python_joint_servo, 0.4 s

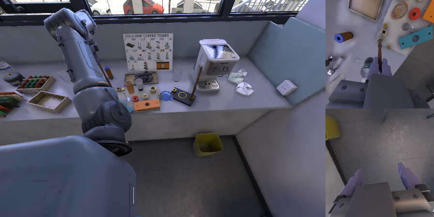R joints 17 0 3 83 -5 -100 3, 530 -256 947, 0 0 -100, 0 -100 0, 94. L joints 36 125 -111 47 -48 65 41, -170 855 1272, 0 0 -100, 15 -99 0, 11. Torso joints 594. Base. Head 81 55. Camera 172 71 1717, 9 57 -82, 99 -16 0
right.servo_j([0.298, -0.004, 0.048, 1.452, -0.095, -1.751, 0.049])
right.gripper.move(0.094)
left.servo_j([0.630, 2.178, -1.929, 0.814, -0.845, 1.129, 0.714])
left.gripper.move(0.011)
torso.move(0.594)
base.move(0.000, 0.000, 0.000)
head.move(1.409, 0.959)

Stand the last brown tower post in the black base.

left.servo_j([0.509, 2.199, -1.910, 0.764, -0.843, 1.264, 0.700])
left.gripper.move(0.000)
head.move(1.407, 0.959)
